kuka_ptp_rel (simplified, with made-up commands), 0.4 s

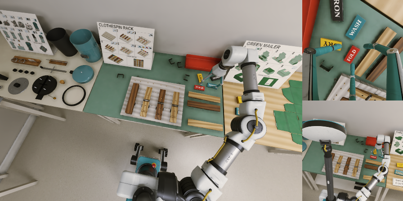R joints 122 35 -99 42 -81 99 9, 772 -328 890, 0 1 -100, -100 4 0, 75, tips 0 -44 199, 38 22 199, -38 22 199. Torso joints 152. Base. Camera 281 3 1635, 35 7 -93, 18 -98 -1

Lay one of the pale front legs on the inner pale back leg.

PTP_REL {A1 0.79, A2 6.05, A3 0.47, A4 12.07, A5 0.05, A6 -0.47, A7 6.08}
GRIP(75.3)
